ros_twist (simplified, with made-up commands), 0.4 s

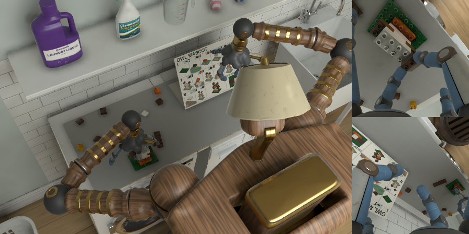R 529 -323 382, 0 0 -100, 0 100 0, 44, tips 0 -32 179, 146 0 158, 0 32 179, -146 0 158. L 516 186 107, 0 0 -100, -100 3 0, 25, tips 0 21 177, 121 0 175, 0 -24 178, -116 0 177. Base. Camera -270 503 1674, 46 -31 -83, -50 -87 5

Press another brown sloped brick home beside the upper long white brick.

right_twist: {linear: {x: 0.000, y: 0.000, z: 0.000}, angular: {x: 0.00, y: 0.00, z: 0.00}}
right_gripper: {position: 0.043}
right_thumb: {thumb_x: 0.000, thumb_y: 0.000, thumb_z: 0.000}
right_index: {index_x: 0.000, index_y: 0.000, index_z: 0.000}
right_middle: {middle_x: 0.000, middle_y: 0.000, middle_z: 0.000}
right_ring: {ring_x: 0.000, ring_y: 0.000, ring_z: 0.000}
left_twist: {linear: {x: -0.001, y: -0.004, z: -0.011}, angular: {x: 0.00, y: -0.03, z: -0.02}}
left_gripper: {position: 0.010}
left_thumb: {thumb_x: 0.000, thumb_y: 0.000, thumb_z: 0.000}
left_index: {index_x: 0.000, index_y: 0.000, index_z: 0.000}
left_middle: {middle_x: 0.000, middle_y: 0.000, middle_z: 0.000}
left_ring: {ring_x: 0.000, ring_y: 0.000, ring_z: 0.000}
cmd_vel: {linear: {x: 0.000, y: 0.000}, angular: {z: 0.000}}
